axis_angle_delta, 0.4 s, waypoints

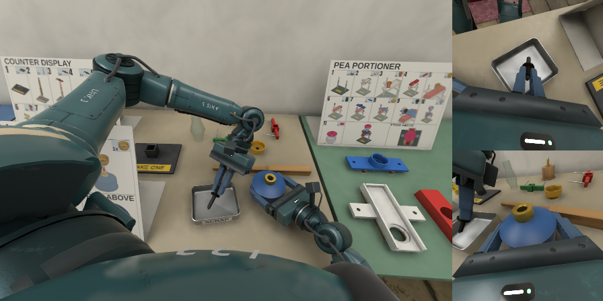R 437 113 34, 40 88 -24, 91 -41 0, 96. L 334 217 62, -64 5 -76, 8 100 0, 10. Base. Head 32 46. Camera 98 43 513, 59 37 -72, 53 -84 0

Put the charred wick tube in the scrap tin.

right position: 0.0 0.0 0.0; rotation: -0.70 0.52 -0.49 0.1; gripper: 8.4
left position: 0.0 0.0 -0.9; rotation: -0.02 -0.98 0.20 0.4; gripper: 0.0
base: 0.0 0.0 0.0
head: -0.2 -0.1
